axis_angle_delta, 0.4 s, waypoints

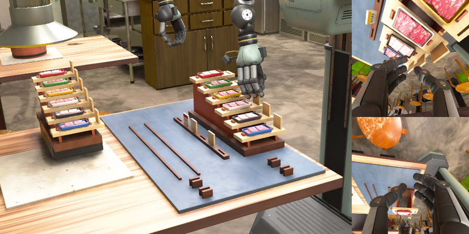R 450 -388 233, -6 25 -97, -97 -23 0, 15, tips 0 -17 145, 23 15 146, 0 15 146, -23 15 147. L 404 150 163, -3 30 -95, -87 -48 -12, 14, tips 0 17 145, 23 -16 147, 0 -15 147, -23 -16 147. Base. Camera 1160 1335 616, -35 -87 -35, -92 39 -5

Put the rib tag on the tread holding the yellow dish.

right position: 0.0 0.0 0.0; gripper: 1.5; thumb: 0.0 0.0 0.0; index: 0.0 0.0 0.0; middle: 0.0 0.0 0.0; ring: 0.0 0.0 0.0
left position: 3.9 -0.1 -0.1; rotation: -0.06 -0.09 0.99 35.7; gripper: 1.5; thumb: 0.0 0.0 0.0; index: 0.0 0.0 0.0; middle: 0.0 0.0 0.0; ring: 0.0 0.0 0.0
base: 0.0 0.0 0.0
